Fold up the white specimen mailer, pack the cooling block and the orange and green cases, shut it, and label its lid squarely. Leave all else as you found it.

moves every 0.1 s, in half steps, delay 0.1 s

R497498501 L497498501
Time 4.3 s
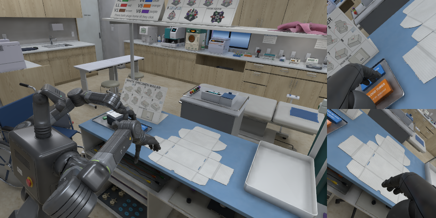C527 R487652426500600500558500581096t515488623i521606624m504606625r487607622l472604602e449613332 L456663507500600500442500419096t515512623i521394624m504394625r487393622l472396602e373628527

R498492499e506504496 L498492499
R496480499e518506492 L496478499e506508496
R496462499501500498500e529498488 L497462497501500498500e509506493
R494448498e532486489 L494448498e509500488
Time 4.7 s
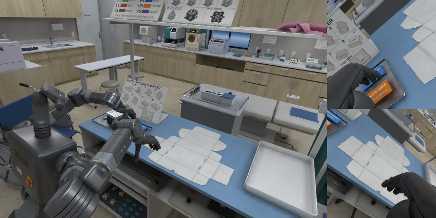C527 R487649426500600501558499582096t515488623i521606624m504606625r487607622l472604602e452613331 L456659507500600500442500419096t515512623i521394624m504394625r487393622l472396602e374629526

R496438499e531474493 L496438499e507486483
R496444499500500500500e526468495 L496442500e507480483
R497452501e521466496 L497452501e504476484
R499456502e519464497 L499458502e501474486
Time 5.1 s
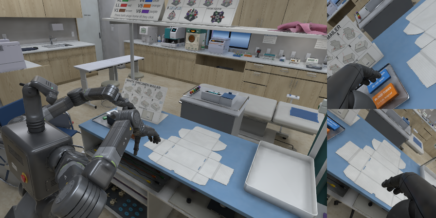C527 R487639425500600501558499581096t515488623i521606624m504606625r487607622l472604602e456609330 L455649506500600500442500419096t515512623i521394624m504394625r487393622l472396602e375626524

R499450504e520464499 L499454502e504474484
R499452502e518464499 L499454502e504476484
R499452502e518464499 L497454501e504476484
R499452504e517462500 L499452502e504474484
